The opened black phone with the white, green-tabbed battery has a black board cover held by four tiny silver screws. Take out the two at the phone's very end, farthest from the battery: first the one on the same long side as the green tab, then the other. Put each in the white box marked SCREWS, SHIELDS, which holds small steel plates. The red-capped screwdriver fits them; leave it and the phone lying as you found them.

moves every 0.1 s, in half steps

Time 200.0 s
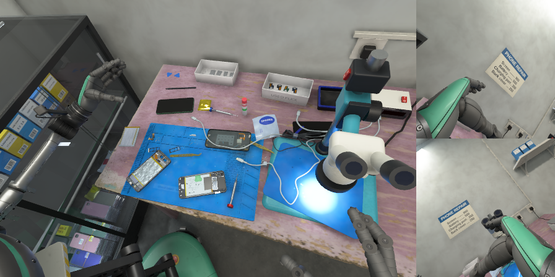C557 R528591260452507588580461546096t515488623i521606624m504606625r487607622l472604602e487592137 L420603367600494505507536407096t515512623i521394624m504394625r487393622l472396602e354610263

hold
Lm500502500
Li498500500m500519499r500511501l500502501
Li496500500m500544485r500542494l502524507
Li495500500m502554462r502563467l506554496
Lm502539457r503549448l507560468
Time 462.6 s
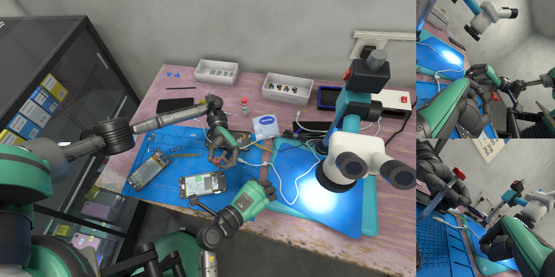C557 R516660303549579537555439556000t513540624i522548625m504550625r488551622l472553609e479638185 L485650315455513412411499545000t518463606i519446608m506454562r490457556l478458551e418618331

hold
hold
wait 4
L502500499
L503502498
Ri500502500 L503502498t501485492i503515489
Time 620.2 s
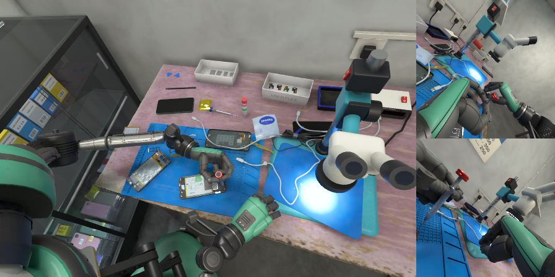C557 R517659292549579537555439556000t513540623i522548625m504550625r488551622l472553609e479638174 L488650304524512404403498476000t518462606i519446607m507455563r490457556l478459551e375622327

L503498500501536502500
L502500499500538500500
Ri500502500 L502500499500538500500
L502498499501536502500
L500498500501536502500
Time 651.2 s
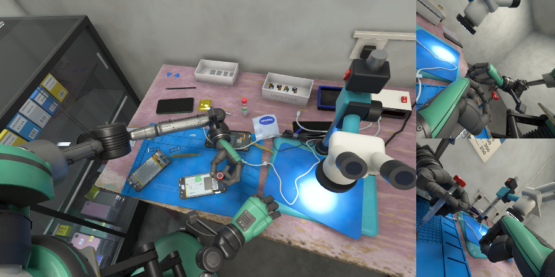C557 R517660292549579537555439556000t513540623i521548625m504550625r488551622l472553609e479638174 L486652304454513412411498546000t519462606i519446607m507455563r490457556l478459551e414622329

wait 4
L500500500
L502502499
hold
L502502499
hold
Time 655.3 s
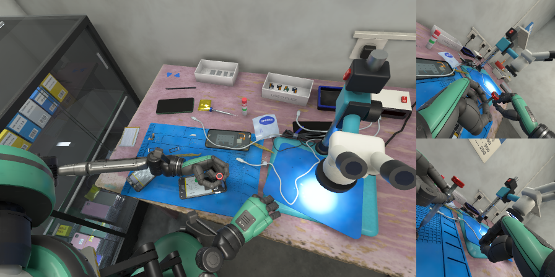C557 R517659292549579537555439556000t513540623i522548625m504550625r488551622l472553609e479638174 L489653305569513429428498430000t518462606i519446607m507455563r490457556l478459551e360626310

L500504500499468498500
L499504498500468500500
L497504500500470500500
L498504501500470500500
L498504501500470500500
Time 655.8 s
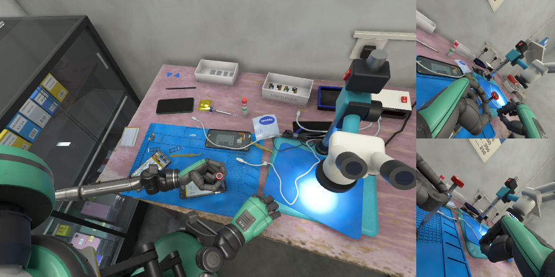C557 R517659292549579537555439556000t513540623i522548625m504550625r488551622l472553609e479638174 L490653305586513451451499413000t518462606i519446607m507455563r490457556l478459551e357631292

L498504501500470500500
L498504501499468498500
L500504500499470498500
L500506500498474501500
L498506501498480501500
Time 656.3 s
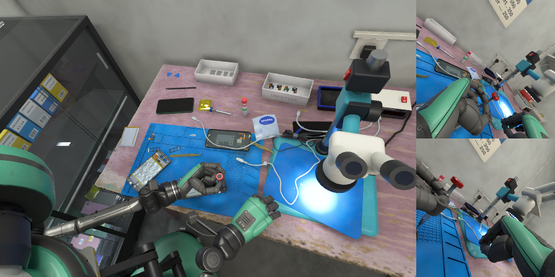C557 R517659292549579537555439556000t513540623i522548625m504550625r488551622l472553609e479638174 L490653306596513474474498403000t518462606i519446607m507455563r490457556l478459551e361634266

L498504501500488500500
hold
hold
hold
Ri500502500
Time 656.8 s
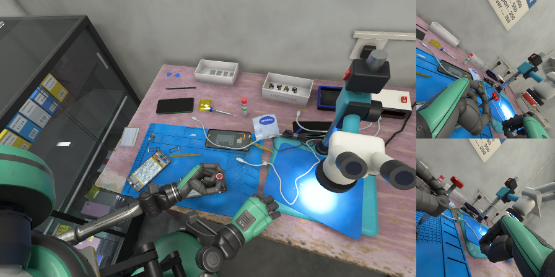C557 R517659292549579537555439556000t513540623i522548625m504550625r488551622l472553609e479638174 L490653306597513477477499403000t518462606i519446607m507455563r490457556l478459551e364634259

hold
hold
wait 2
L498500501
L498496501
L501494502
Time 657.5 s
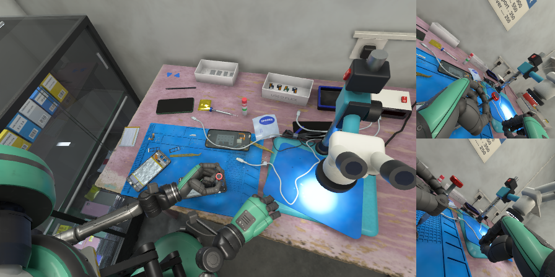C557 R517659292549579537555439556000t513540623i521548625m504550625r488551622l472553609e479638174 L490653306597513478478498403000t517462606i519446607m507455563r490457556l478459551e363634260

L501490502500502500500
L500488500500508500500t504485492
L500488500500518500500
L500490500500528500500
L500492500500534500500
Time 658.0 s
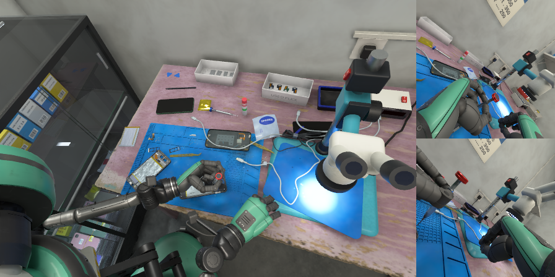C557 R517659292549579537555439556000t513540623i521548625m504550625r488551622l472553609e479638174 L490651306593513465465498406000t517462606i519446607m507455563r490457556l478459551e357633278

L501494502500536500500
L500498500500536500500
L500498500500536500500
L500500500501538502500e510470591
Ri500503500 L501500502501538502500
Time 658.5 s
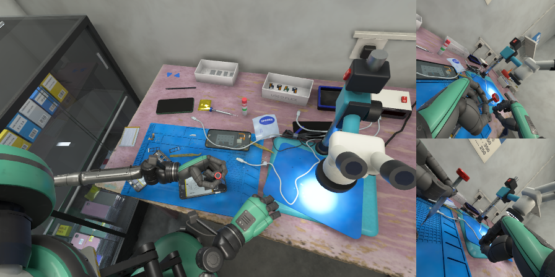C557 R517659292549579537555439556000t513540623i521548625m504550625r488551622l472553609e479638174 L489650305576513436436498423000t517462606i519446607m507455563r490457556l478459551e357626305

L501500502500536500500
L500500500500536500500
L500498500501538502500
L501498502501538502500
L501500502500536500500
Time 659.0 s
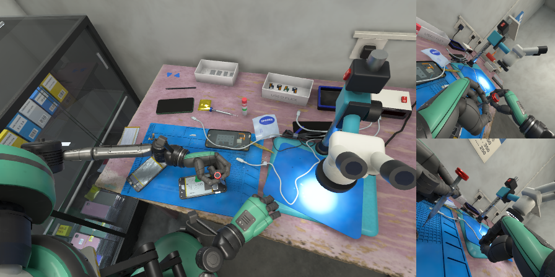C557 R517659292549579537555439556000t513540623i521548625m504550625r488551622l472553609e479638174 L489649304549513414413498450000t517462606i519446607m507455563r490457556l478459551e365622321

L500500500500536500500
L500500500501536502500
L503500500501536502500
L503500500501536502500
L500500500501536502500
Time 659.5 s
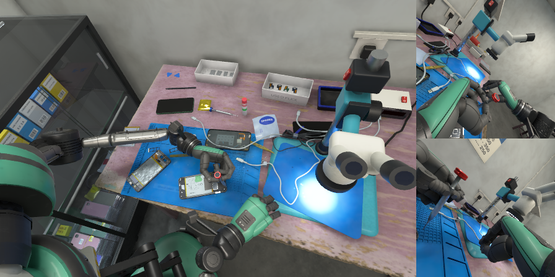C557 R517659292549579537555439556000t513540623i521548625m504550625r488551622l472553609e479638174 L488650304517513402402498482000t517462606i519446607m507455563r490457556l478459551e378622328

L500498500500538500500
L502498499500538500500
L502500499501536502500
L502500499501536502500
L502498499500536500500
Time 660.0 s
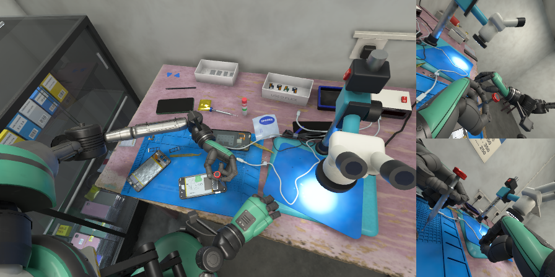C557 R517659292549579537555439556000t513540623i521548625m504550625r488551622l472553609e479638174 L487650304486513402401498514000t517462606i519446607m507455563r490457556l478459551e395623331

L502498499500536500500
L500498497501536502500
L500500497503528500500
L500504500502520499500t504485491
L500508500500510500500
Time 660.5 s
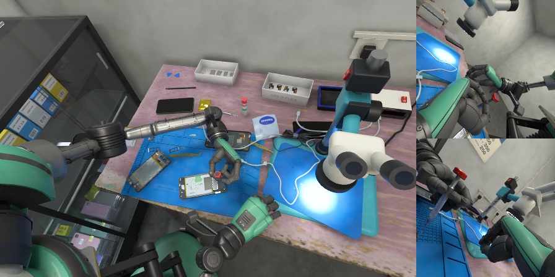C557 R517660292549579537556439556000t513540623i521548625m504550625r488551622l472553609e479638174 L486650304456513411410498544000t518462606i519446607m507455563r490457556l478459551e411622330

L500508500
hold
L500502500
hold
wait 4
L498502501
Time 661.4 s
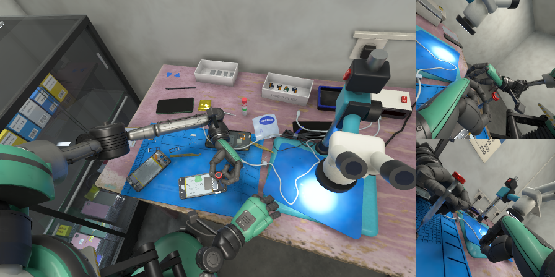C557 R517660292549579537555439556000t513540623i521548625m504550625r488551622l472553609e479638174 L486651304455513412411498545000t519462606i519446607m507455563r490457556l478459551e412622329

hold
L500502500
L500504500
L500504500
L500504500
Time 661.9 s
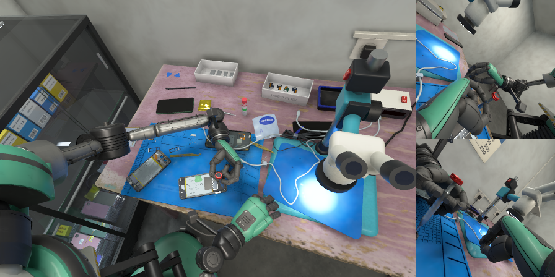C557 R517660292549579537555439556000t513540623i521548625m504550625r488551622l472553609e479638174 L486652304455513412411498545000t519462606i519446607m507455563r490457556l478459551e413622329

L499504498
hold
L500504497
L503504498
L503504498
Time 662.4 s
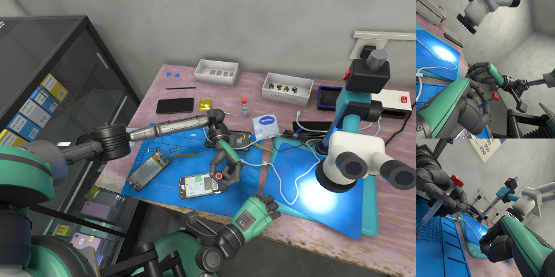C557 R517659292549579537555439556000t513540623i521548625m504550625r488551622l472553609e479638174 L486652304455513412411498545000t519462606i519446607m507455563r490457556l478459551e413622329

hold
hold
hold
L498504501500494500500
L498504501500486500500
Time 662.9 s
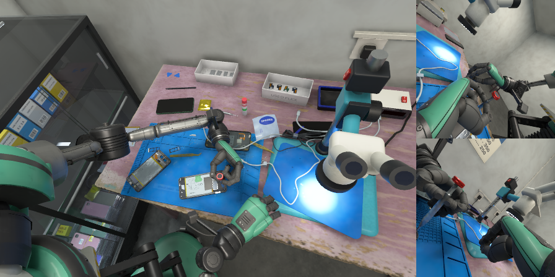C557 R517660292549579537555439556000t513540623i521548625m504550625r488551622l472553609e479638174 L486653303458513410409499542000t520462606i519446607m507455563r490457556l478459551e412623329

L497504500500478500500
L498504501500472500500
Ri501502500 L498504501498470501500e437502505
L498504501498468501500
L498504501498468501500
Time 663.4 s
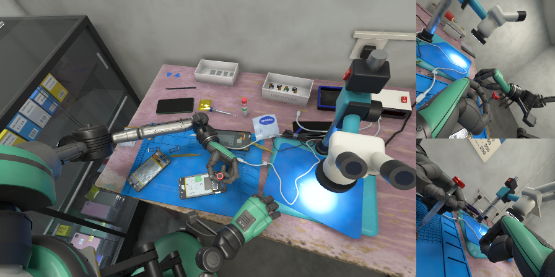C557 R517660292549579537555439556000t513540623i522548625m504550625r488551622l472553609e479638174 L487653303483513402402499517000t520462606i519446607m507455563r490457556l478459551e398624330

L497504500500470500500
L497504500500470500500
L498504501498470501500
L498504501498468501500
L498504501500468500500
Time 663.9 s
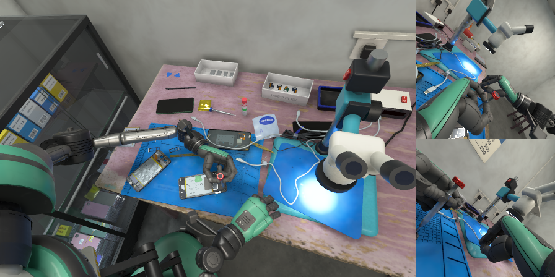C557 R517659292549579537555439556000t513540623i522548625m504550625r488551622l472553609e479638174 L488653303510513401401498489000t520462606i519446607m507455563r490457556l478459551e383624328

L497504500500470500500
L497504500498470501500
L500504500497470500500
L500504500499470498500e461498479
L497504500500470500500
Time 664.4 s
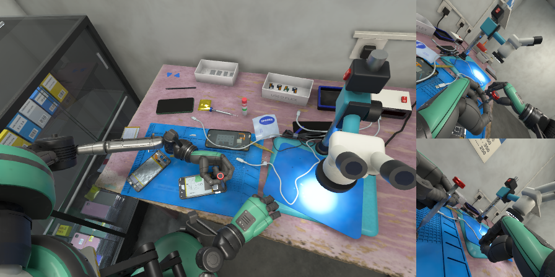C557 R517659292549579537555439556000t513540623i522548625m504550625r488551622l472553609e479638174 L489653304537513408407499463000t520462606i519446607m507455563r490457556l478459551e372623324

L497504500498470501500
Ri500502500 L499502498497468500500
L499502498499468498500
L497504500500470500500
L498504501500470500500
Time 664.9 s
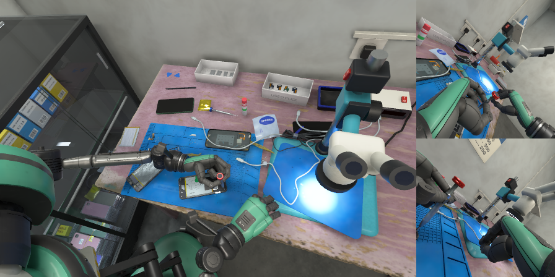C557 R517659292549579537555439556000t513540623i521548625m504550625r488551622l472553609e479638174 L489653304559513420419499441000t520462606i519446607m507455563r490457556l478459551e362625315

L498502501500470500500
L499502498497468500500
L499502498497468500500
L500502500500470500500
L498502501500470500500
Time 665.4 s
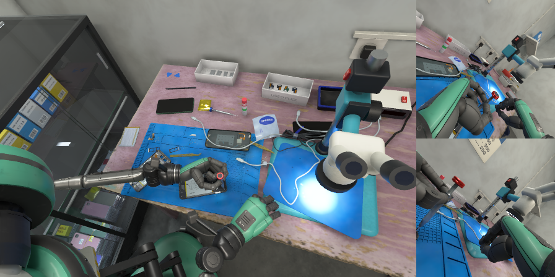C557 R517659292549579537555439556000t513540623i521548625m504550625r488551622l472553609e479638174 L490653305578513439439498421000t520462606i519446607m507455563r490457556l478459551e357629300

L498504501500470500500
L500504500500468500500
L500502500500468500500t500485491
L497504500499470498500
L498504501499470498500
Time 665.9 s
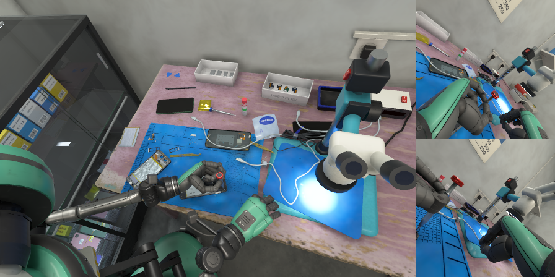C557 R517659292549579537555439556000t513540623i521548625m504550625r488551622l472553609e479638174 L490653306593513466466499406000t519462605i519446607m507455563r490457556l478459551e358634276

L498504501500474500500
L498504501500480500500
L498504501498488501500
hold
hold
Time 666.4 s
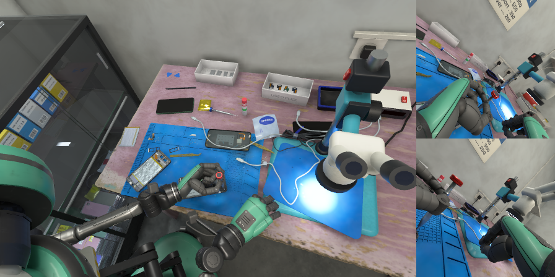C557 R517659292549579537555439556000t513540623i521548625m504550625r488551622l472553609e479638174 L490653306596513477477498403000t519462605i519446607m507455563r490457556l478459551e363634260

Ri500503500
hold
L501500502
L501498502
L500494500
L500490500
